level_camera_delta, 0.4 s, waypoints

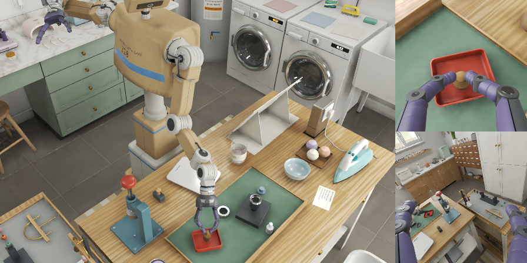R -590 773 1441, 17 27 -95, -94 33 -7, 126, tips 0 -74 146, 0 74 147. L 59 1322 866, 1 75 -66, -100 0 -2, 10, tips 0 13 146, 0 -14 146. Base. Camera 1392, 1 67 74, 100 -2 0

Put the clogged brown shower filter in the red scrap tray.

R500500500500500500500 L501482500500498500517t500513500i500487500 B500500500
